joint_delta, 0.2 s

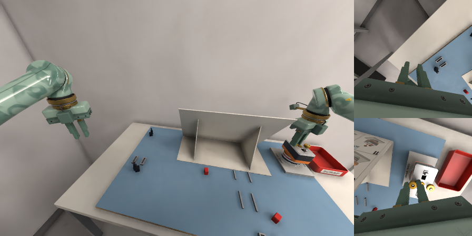R joints 100 72 -85 67 -132 117 -52, 488 -584 134, 0 0 -100, 13 -99 0, 19. L joints 99 41 -69 76 140 -142 -76, 576 298 209, 0 0 -100, 25 -97 0, 20. Torso joints 285. Base. Head -8 31. Camera 177 -13 494, 85 -12 -52, -14 -99 0

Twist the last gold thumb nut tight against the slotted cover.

R478500534500482514776481 L500501500501500500500500 B500500500
